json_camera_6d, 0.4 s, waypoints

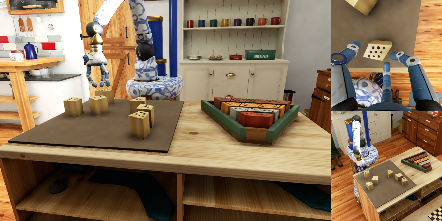R -320 -126 1016, 5 99 13, -73 -5 68, 55, tips 0 -72 147, 15 9 147, -14 8 147. Base. Camera 285, -2 -95 -30
{"arm": {"position": [-0.320, -0.126, 1.016], "rotation": [-0.680, 0.132, -0.721, -0.731, -0.055, 0.680], "gripper": 0.055, "thumb": [0.000, -0.072, 0.147], "index": [0.015, 0.009, 0.147], "middle": [-0.014, 0.008, 0.147]}, "base": [0.000, 0.000, 0.000]}

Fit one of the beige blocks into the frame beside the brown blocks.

{"arm": {"position": [-0.320, -0.121, 1.018], "rotation": [-0.677, 0.131, -0.724, -0.735, -0.056, 0.676], "gripper": 0.052, "thumb": [0.000, -0.073, 0.147], "index": [0.012, 0.007, 0.146], "middle": [-0.012, 0.007, 0.147]}, "base": [0.000, 0.000, 0.000]}
